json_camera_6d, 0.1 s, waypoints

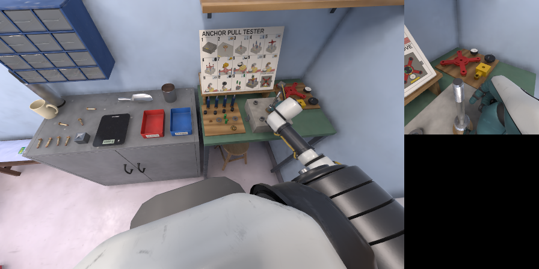R 400 -152 775, -20 -2 98, 93 -31 18, 30, tips 4 12 123, 15 72 125, 6 43 74, -10 40 66, -21 39 60. Base. Camera 1505, 0 -52 -85
{"arm": {"position": [0.400, -0.152, 0.775], "rotation": [-0.299, -0.951, -0.077, 0.933, -0.308, 0.183], "gripper": 0.030, "thumb": [0.004, 0.012, 0.123], "index": [0.015, 0.072, 0.125], "middle": [0.006, 0.043, 0.074], "ring": [-0.010, 0.040, 0.066], "little": [-0.021, 0.039, 0.060]}, "base": [0.000, 0.000, 0.000]}

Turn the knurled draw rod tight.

{"arm": {"position": [0.373, -0.160, 0.783], "rotation": [-0.323, -0.945, -0.050, 0.931, -0.327, 0.165], "gripper": 0.022, "thumb": [0.017, 0.022, 0.124], "index": [0.015, 0.073, 0.125], "middle": [0.006, 0.044, 0.075], "ring": [-0.010, 0.040, 0.066], "little": [-0.021, 0.039, 0.060]}, "base": [0.000, 0.000, 0.001]}
